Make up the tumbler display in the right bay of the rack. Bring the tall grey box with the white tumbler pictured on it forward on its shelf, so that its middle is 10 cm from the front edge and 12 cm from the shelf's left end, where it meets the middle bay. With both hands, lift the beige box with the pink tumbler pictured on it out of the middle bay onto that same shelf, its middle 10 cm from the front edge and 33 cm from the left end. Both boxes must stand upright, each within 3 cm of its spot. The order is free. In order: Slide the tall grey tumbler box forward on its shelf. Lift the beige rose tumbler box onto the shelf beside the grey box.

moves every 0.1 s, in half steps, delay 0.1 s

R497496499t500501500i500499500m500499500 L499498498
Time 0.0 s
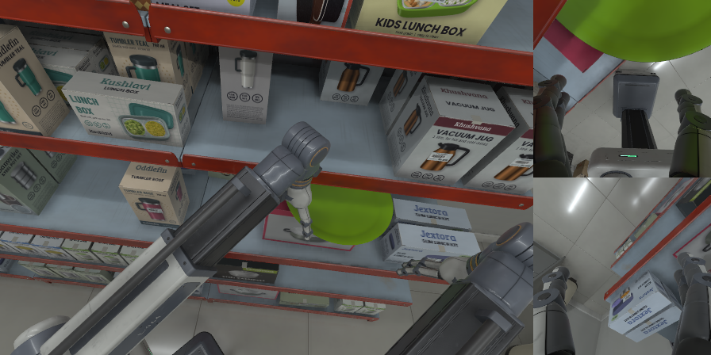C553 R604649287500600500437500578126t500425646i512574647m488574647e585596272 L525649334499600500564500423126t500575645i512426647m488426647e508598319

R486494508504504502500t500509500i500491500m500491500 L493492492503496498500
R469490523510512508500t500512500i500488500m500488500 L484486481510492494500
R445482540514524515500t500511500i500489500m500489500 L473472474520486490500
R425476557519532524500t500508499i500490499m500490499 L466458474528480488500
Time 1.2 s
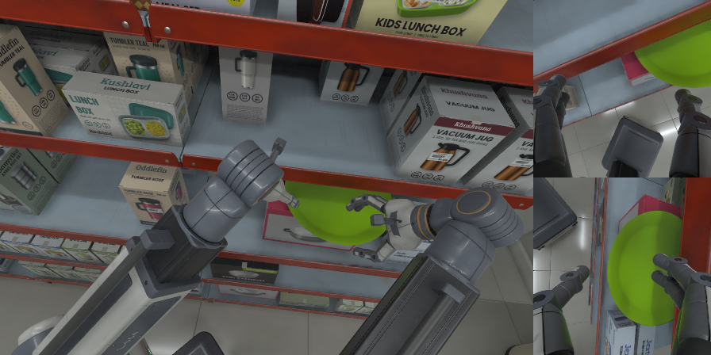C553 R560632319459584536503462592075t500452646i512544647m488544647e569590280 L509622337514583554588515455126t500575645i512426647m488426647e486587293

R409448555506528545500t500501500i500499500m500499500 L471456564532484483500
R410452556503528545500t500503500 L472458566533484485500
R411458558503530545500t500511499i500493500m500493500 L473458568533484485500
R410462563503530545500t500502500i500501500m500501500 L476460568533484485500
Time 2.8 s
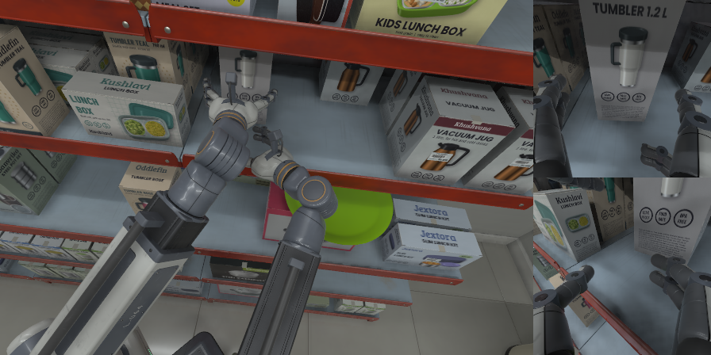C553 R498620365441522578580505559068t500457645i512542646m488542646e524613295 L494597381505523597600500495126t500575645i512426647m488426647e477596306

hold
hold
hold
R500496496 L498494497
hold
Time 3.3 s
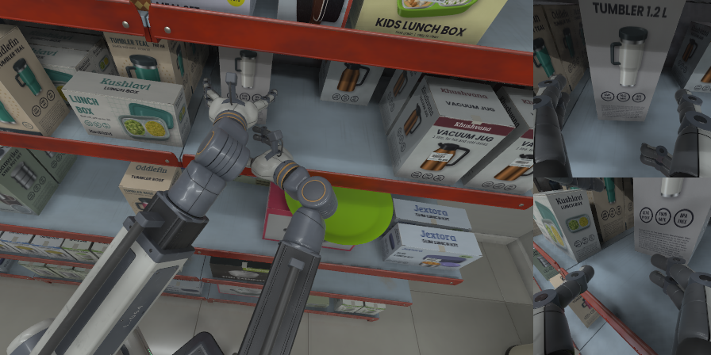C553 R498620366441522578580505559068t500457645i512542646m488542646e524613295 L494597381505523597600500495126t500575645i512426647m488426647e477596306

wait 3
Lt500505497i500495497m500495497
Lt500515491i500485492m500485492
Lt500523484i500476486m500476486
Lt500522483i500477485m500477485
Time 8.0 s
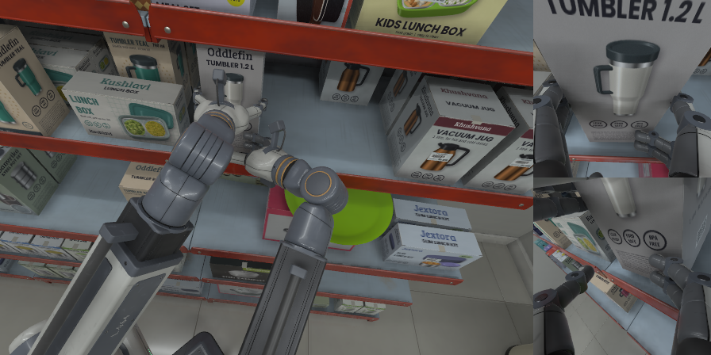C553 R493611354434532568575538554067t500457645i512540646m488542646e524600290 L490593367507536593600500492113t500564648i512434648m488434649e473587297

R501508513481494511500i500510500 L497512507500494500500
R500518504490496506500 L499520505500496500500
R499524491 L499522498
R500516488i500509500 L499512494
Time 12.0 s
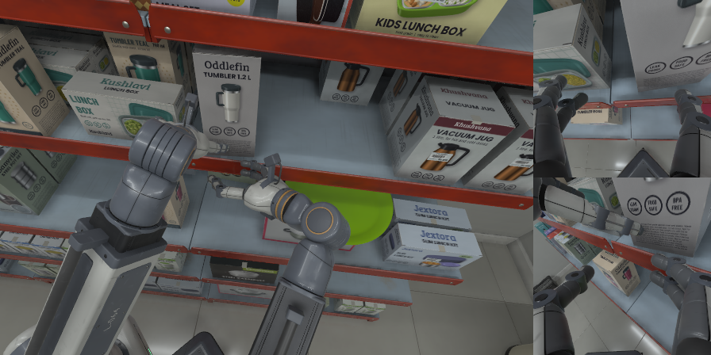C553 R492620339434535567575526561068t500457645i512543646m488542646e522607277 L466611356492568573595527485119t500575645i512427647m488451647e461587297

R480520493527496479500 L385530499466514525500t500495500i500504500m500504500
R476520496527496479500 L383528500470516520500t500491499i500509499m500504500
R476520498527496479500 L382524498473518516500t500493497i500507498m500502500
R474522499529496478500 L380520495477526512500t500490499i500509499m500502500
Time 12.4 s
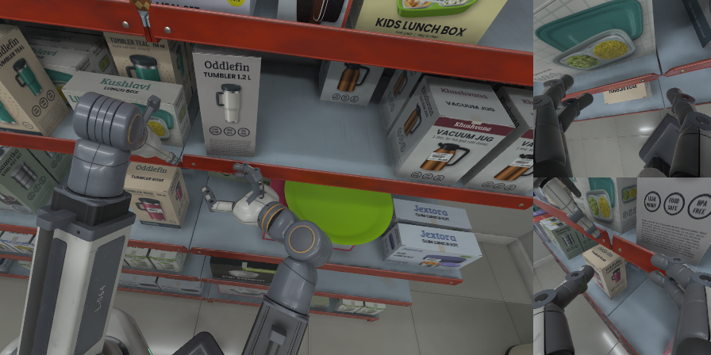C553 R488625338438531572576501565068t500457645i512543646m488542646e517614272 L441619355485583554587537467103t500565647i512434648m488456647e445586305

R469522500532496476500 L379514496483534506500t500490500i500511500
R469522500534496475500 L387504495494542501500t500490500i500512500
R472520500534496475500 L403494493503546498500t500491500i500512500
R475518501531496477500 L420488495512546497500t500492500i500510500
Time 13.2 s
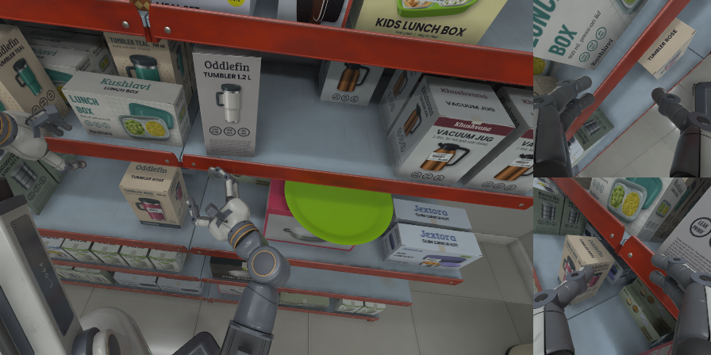C553 R476634339441517579562447557068t500457645i512543646m488542646e505628267 L401620354515582555551542425071t500545646i512456647m488458647e401587304

R480512502522498482500 L472490496527542498500t500486499i500511499m500512499
R482512501522498482500 L477496497528540497500t500498500i500501500m500499500
R483512503522496482500 L484502496530540496500i500498500m500497500
R481512504522496482500 L487508494530540496500t500505500
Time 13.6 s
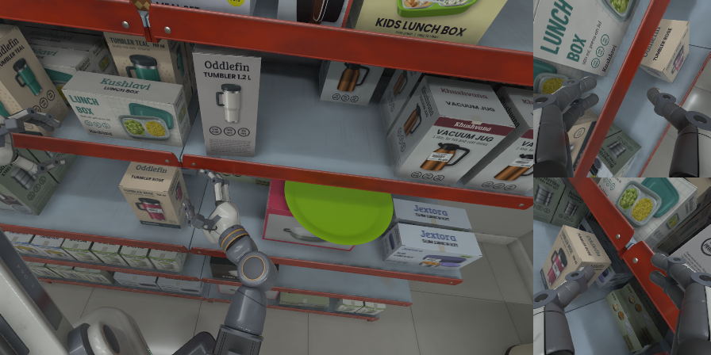C553 R472637340442511581553430548068t500457645i512543646m488542646e501634267 L396618353535569563527557423058t500538646i512463646m488464646e387592300

R481512504520498483500 L490514495531540493500i500497500
R481510504520498483500 L492522495532538490500m500499500
R481512504520498483500 L496526493532536490500
R484512505520498483500 L500530493533534489500
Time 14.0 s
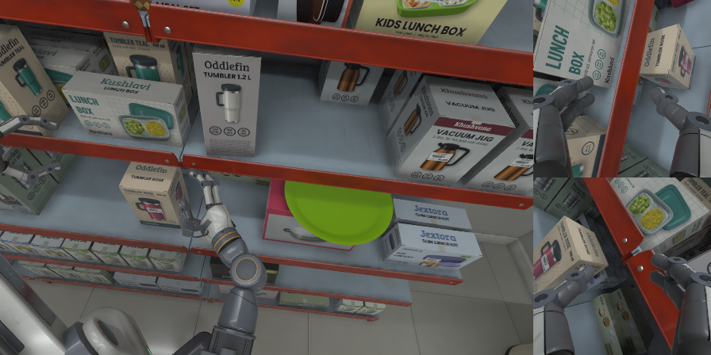C553 R468640342441506581542417537068t500457645i512543646m488542646e498638268 L394621352557551564509574433068t500543646i512458647m488458647e375603299

R484512505521498485500 L501534495535534488500
R483512506521498485500 L504538495538532489500
R481512504520498483500 L507542496538528489500
R483512506520498483500 L511548496539526488500
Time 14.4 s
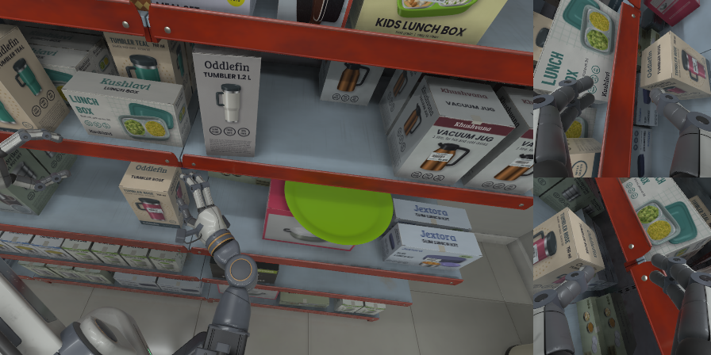C553 R463643343441500580529407521068t500457645i512543646m488542646e495644269 L394629351578526557501591458068t500543646i512458647m488458647e365623302

R481514507522498482500 L515556498541524487500
R480512505522498482500 L520558502539518488500
R483510503519498484500 L523552503534514491500
R488508503516498488500 L523544503527510495500
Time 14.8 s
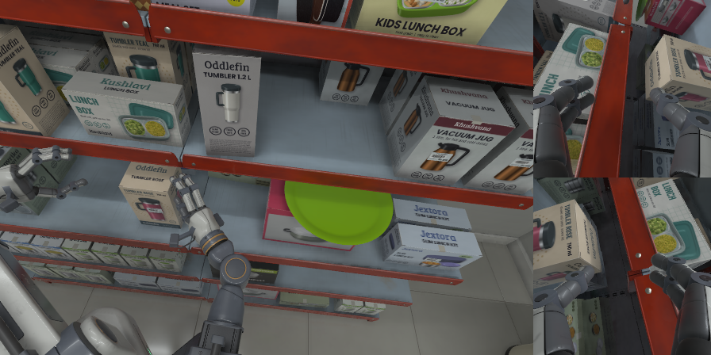C553 R459646345439496579516401506068t500457645i512543646m488542646e492649271 L398641351588502548506599486068t500543646i512458647m488458647e364643306

R491506501513498490500 L520536502520508498500
R496502500 L514522501512504500500
R499500498502500499500
hold
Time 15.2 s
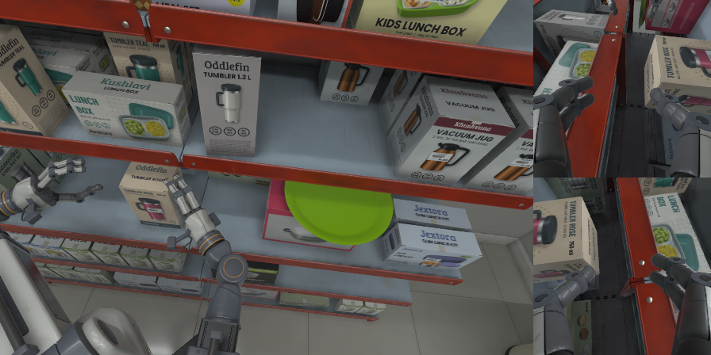C553 R457648345438494578510400500068t500457645i512543646m488542646e492650272 L402648352590494543507600499068t500543646i512458647m488458647e365650309

hold
hold
L502498499
hold
R502496499 L503498501
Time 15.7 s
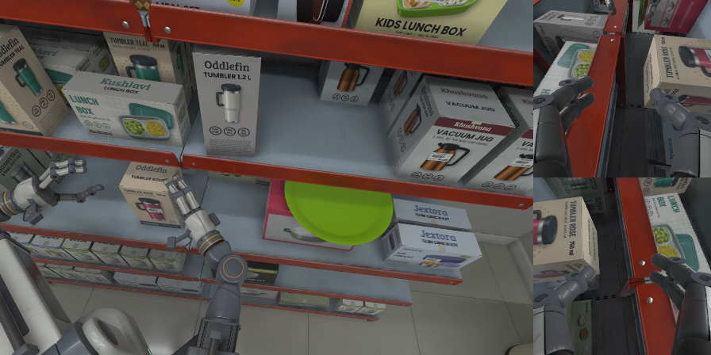C553 R457648345438493578510400499068t500457645i512543646m488542646e492650272 L402648352590494543507600499068t500543646i512458647m488458647e366650309

hold
hold
L501498497
R502502499 L501502497
R502514499e500516500 L501514497e500516500
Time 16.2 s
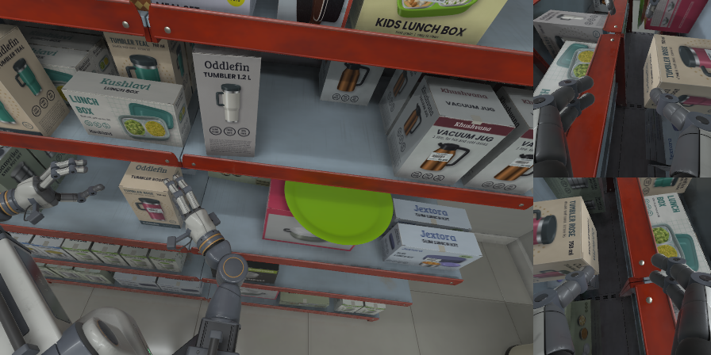C553 R457648345438493578510400499068t500457645i512543646m488542646e492650272 L402648352590494543507600499068t500543646i512458647m488458647e366650309

R501530497e500532500 L502530499e500532500
R501544497e500544500 L502542499e500544500
R502546499e500546500 L502546499e500546500
R502538499e501540502 L501538497e500540500
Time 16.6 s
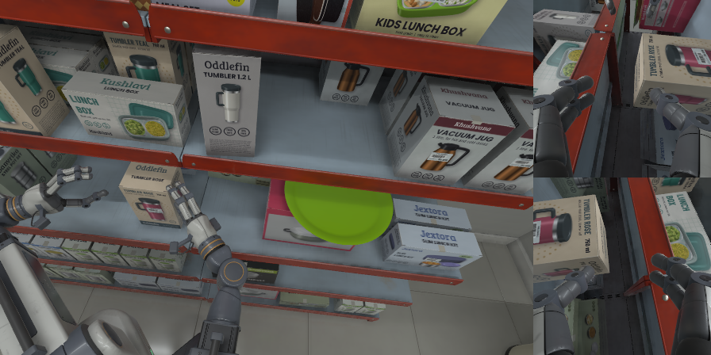C553 R457657345438493578510400499068t500457645i512543646m488542646e492659272 L402657352590494543507600499068t500543646i512458647m488458647e366659309

R501536497e500538500 L501534497e500538500
R501538497e500540500 L501538497e500540500
R500536500e500538500 L502536499e500538500
R500534500e501536502 L502532499e500536500
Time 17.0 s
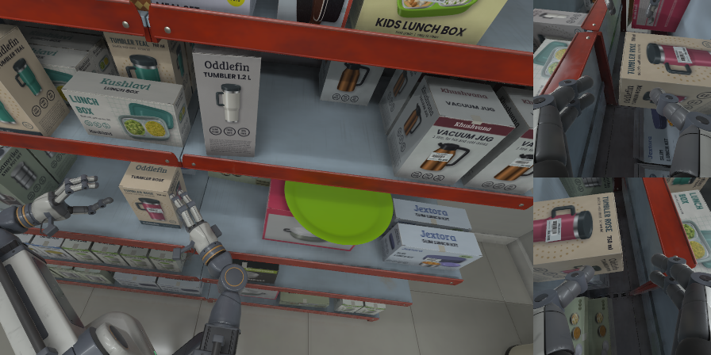C553 R457666345438493578510400499068t500457645i512543646m488542646e492668272 L402666352590494543507600499068t500543646i512458647m488458647e366668309

R501536497e500538500 L502534499e500538500
R501530497e500534500 L501532497e500536500
R502518499e500522500 L501518497e500524500
hold
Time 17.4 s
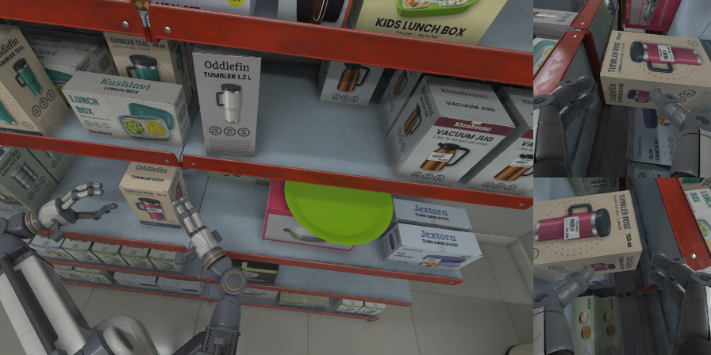C553 R457672345438493578510400500068t500457645i512543646m488542646e492674272 L402672352590494543507600499068t500543646i512458647m488458647e366674309

hold
hold
hold
hold
R504512530 L506512534501510502500
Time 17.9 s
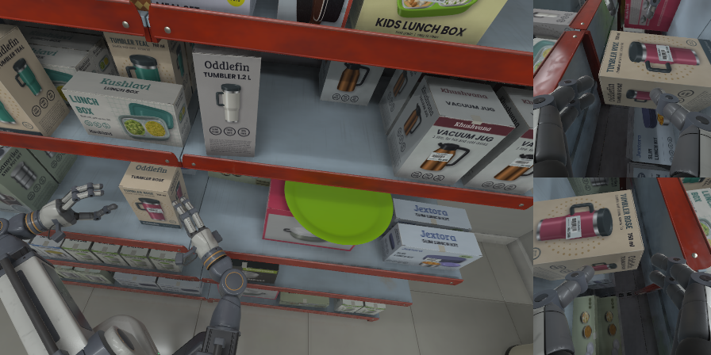C553 R457673345438493578510400499068t500457645i512543646m488542646e492675272 L402673352590494543507600499068t500543646i512458647m488458647e366675309

R505526562 L511526568501520502500
R498532583 L518532587502524503500
R493530581 L524530583502522503500
R490524564 L527524565501518502500
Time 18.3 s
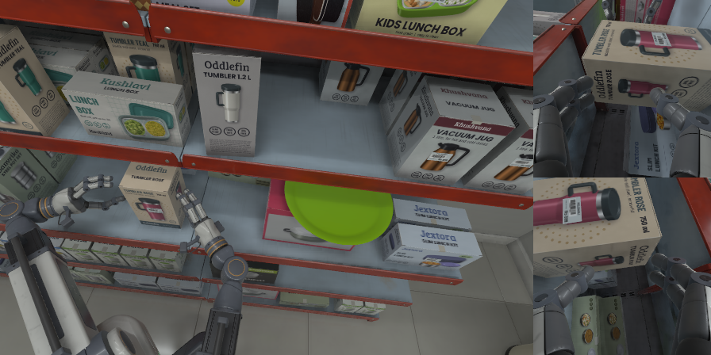C553 R457677357438493578510400499068t500457645i512543646m488542646e492679284 L404677364595495532505600499068t500543646i512458647m488458647e363678326

R485516542 L525516541501512502500
R482506520 L523506519
R484500508 L521500504
R487494501 L517494497500500500500
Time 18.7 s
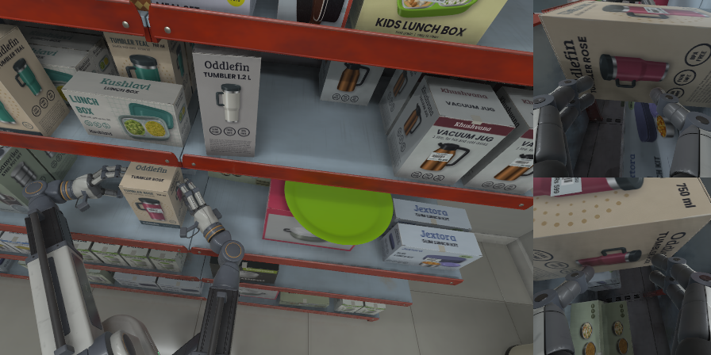C553 R454682368438493578510400499068t500457645i512543646m488542646e490682295 L409682374597496522504600500068t500543646i512458647m488458647e365681341

R486486499 L515486498
R486466499 L515466498
R485450498 L514450496
R485462498i500501501 L513462495i500498501
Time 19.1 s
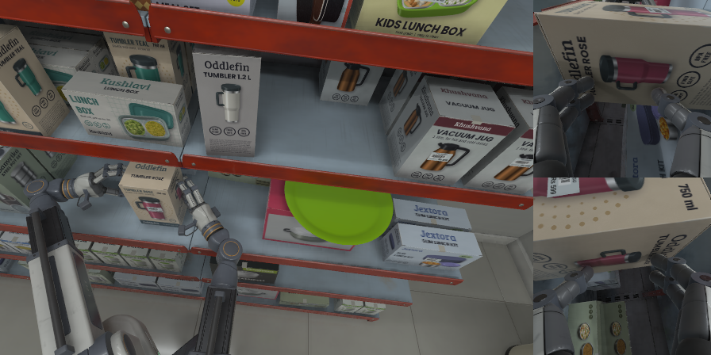C553 R454679368439494579509400500068t500456645i512542646m488542646e489680295 L410679375597496522504600499069t500545645i512459646m488458647e366679341

R485484498 Lt500498500
L512492497i500497501
Lt500497500
Li500496502
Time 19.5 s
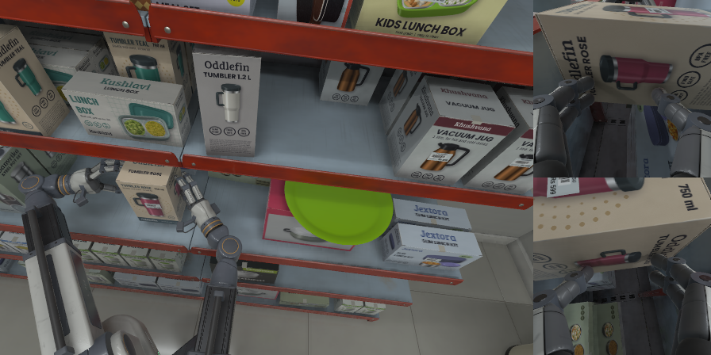C553 R453675368439494579510400500068t500456645i512542646m488542646e489677295 L410675374597496522504600499069t500545645i512459646m488458647e366675340

Rt500501501i500501501
R483492494 L511494491500498500500
R471486475502498499500i500501501 L502488473500492500500t500497500
R456480454 L491480450499486498500i500496501
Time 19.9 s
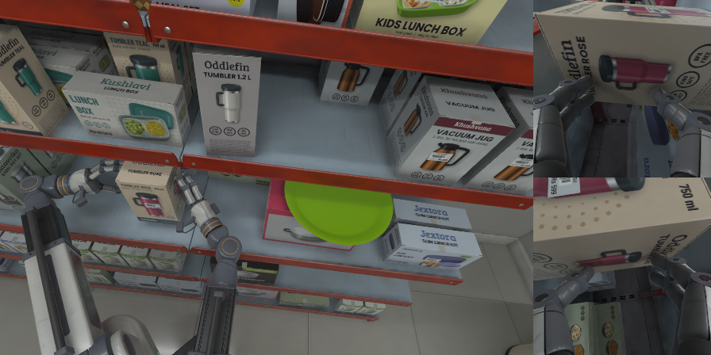C553 R453675367439494579510400500068t500456646i512542646m488542646e489677294 L410674374597496524504600500069t500544645i512458647m488458647e366675340

R440476427 L473478420498478497500t500497501
R429472409i500501501 L465474402498472497500
R430456407502498499500i500501501 L465456402496472498500
R441436421502500499500 L477434418496480498500
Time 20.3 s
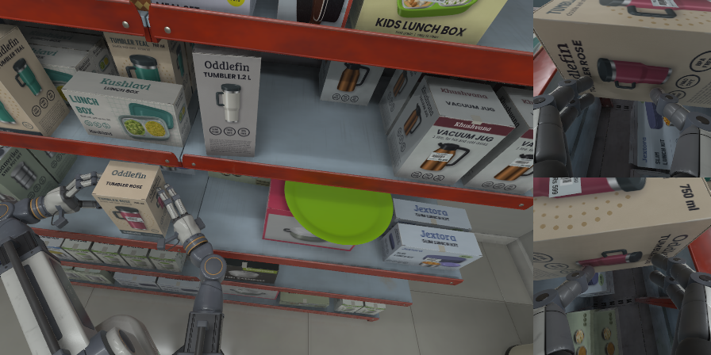C553 R443668349440494580510400499068t500458646i512543647m488542646e480671275 L399668355590494544507600499068t500543646i512458647m488458647e363671312

R469412449500500500500t500499500 L504410449
R498394473500502500500 L533392478500504500500
R524390486502504499500 L559388490500514500500t500499500
R541396487502504499500t500498500 L575392492502518499500
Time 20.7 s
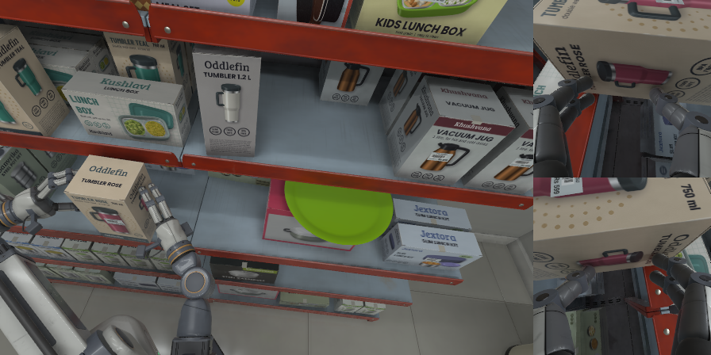C553 R443650342443494582510400499067t500458646i512544647m488542646e478660267 L400651349589495546507600499068t500542646i512457646m488458647e364660305

R554404484500506500500i500499500 L587400490503518501500
R561410485500506500500t500497500 L597406486503518501500t500499500
R567414483500506500500t500497500 L603412485503518501500
R570418484500508500500i500498501 L606416486503516501500t500499500i500496501
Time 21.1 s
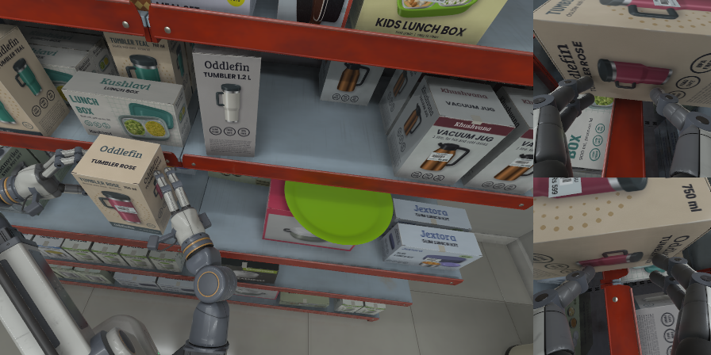C553 R461628338448493585510401499068t500457645i512543646m488542646e490641263 L418629347594495533505600498068t500543646i512458647m488458647e376640310

R572422485500508500500 L607418485502514499500
R573424486499508498500 L607420485502512499500
R575426490499508498500t500497500 L610422485503510501500t500499500
R577428489500508500500 L613424486503508501500i500495501
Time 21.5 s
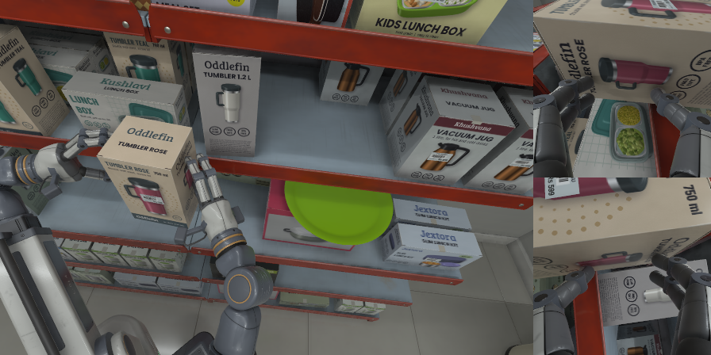C553 R480612335455493589511401498068t500457645i512543646m488542646e502628259 L438612346597496525505600498068t500544645i512458646m488458647e391627312

R579430488497510499500i500499502 L615426485502506499500
R581434487497510499500i500499502 L615430482502506499500
R582438486499508498500 L618434478503506498500
R584442485497508499500 L620438479503506498500
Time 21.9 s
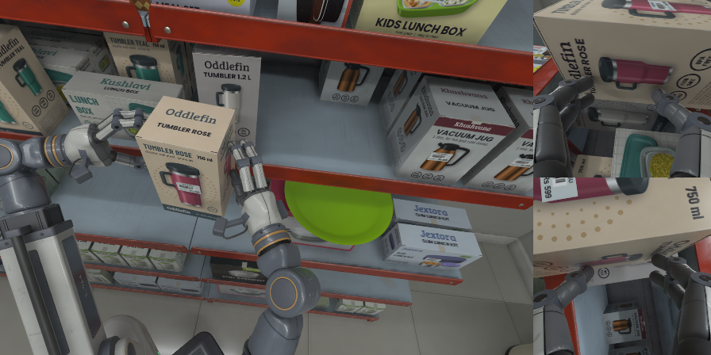C553 R502598332463493593511401497068t500457645i512543647m488542646e515616257 L460599344598496521505600498069t500544645i512459646m488458647e407617313

R586448488497510499500 L622444482t500498501i500494502
R588454496497510499500t500497501 L626450488502498499500i500494501
R591462511497510499500 L627460498502492499500
R590472525497510499500i500498501 L627470510501486497500i500493501
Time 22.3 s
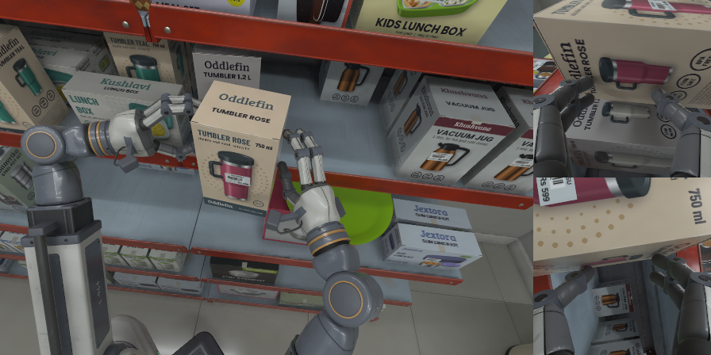C553 R522589331471493595512401497068t500457645i512543647m488542646e526609255 L481590344598496521505600498069t500544645i512459646m488458647e420610313

R585484540497508499500 L622480525500478496500
R578490549497508499500 L615488532500470496500
R565496550497508499500 L602492530498468497500
R548498546497508499500t500497500i500498500 L586494523498468497500
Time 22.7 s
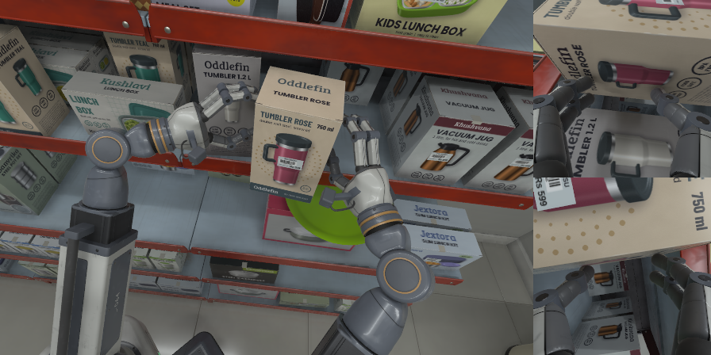C553 R547587340481494598512401497068t500457646i512543647m488542646e545604264 L505588353591495542507600498069t500544646i512457646m488458647e445608310

R533498539497508499500 L570494519497470495500
R522496533497506499500 L560494515497472495500
R513494529499504498500 L552492513498474497500t500497500i500497501
R509494530500502500500i500498500 L548492513496476498500t500496500i500501500m500502500
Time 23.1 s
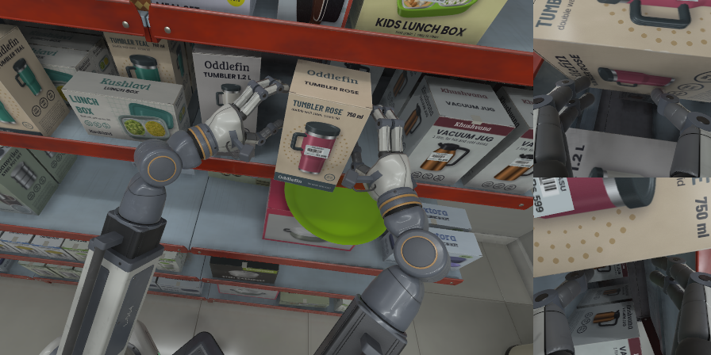C553 R556587346488496599512401497068t500457646i512543647m488542646e549603268 L515588358580494559508600498071t500544646i512455647m488458647e456608306

R502496531500502500500 L543492516495478496500t500492500i500506500m500506500
R500496535499502498500t500497500 L541494517495478496500t500488498i500509499m500509499
R497496542i500498500 L536494521495478496500t500488499i500509500
R494498548 L534494526496476498500t500492499m500502500
